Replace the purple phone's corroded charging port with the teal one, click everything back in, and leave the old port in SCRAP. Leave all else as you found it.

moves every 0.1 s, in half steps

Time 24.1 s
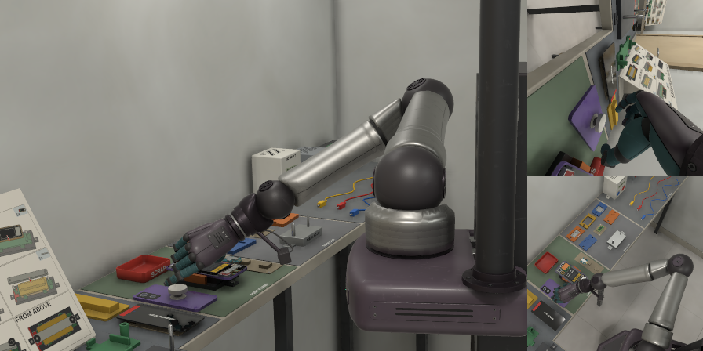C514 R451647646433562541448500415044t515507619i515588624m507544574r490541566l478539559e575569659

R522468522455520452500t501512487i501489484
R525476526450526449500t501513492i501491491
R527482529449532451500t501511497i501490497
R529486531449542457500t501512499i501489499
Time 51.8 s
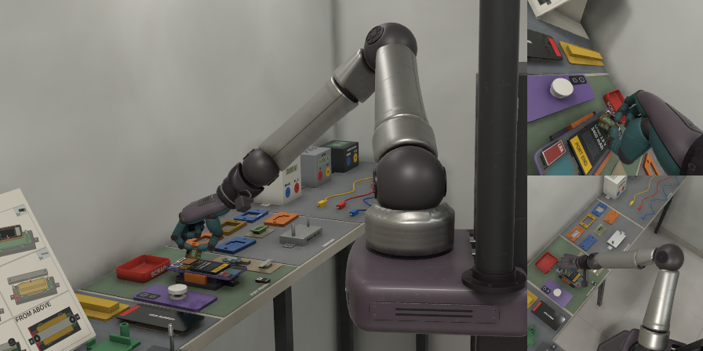C514 R455645675483597519402482500002t518534606i518558608m507545563r490543557l478542552e555542652

R416496527527440507500t500508496i501493496
R417496529527440507500
R415496529525440507500i502492496r500501500
R417498529525442505500
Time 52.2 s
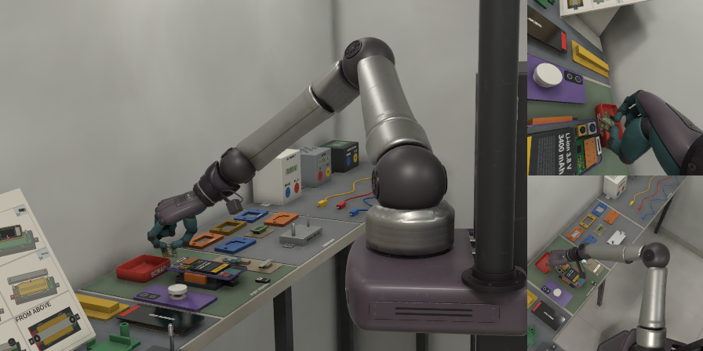C514 R439644681470592525410482461002t517534606i518558608m507545563r489543556l478542551e545549655

R417500529525442505500
R420508526525444505500
R440532520519458506500
R463554512513472505500
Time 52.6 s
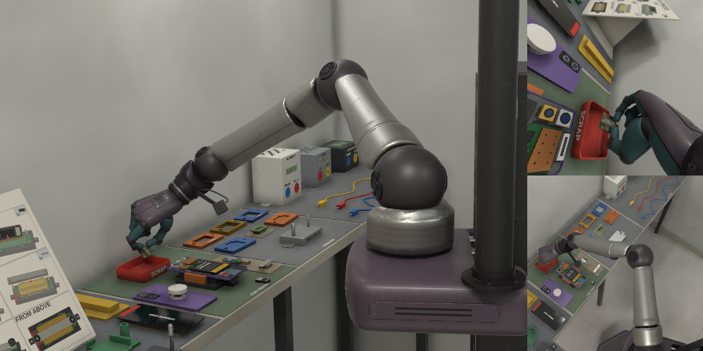C514 R426646686459588526427486433002t517535606i520558608m507545563r490543556l478542551e533559658

R484558504
R494548501
R498530498
R500514498
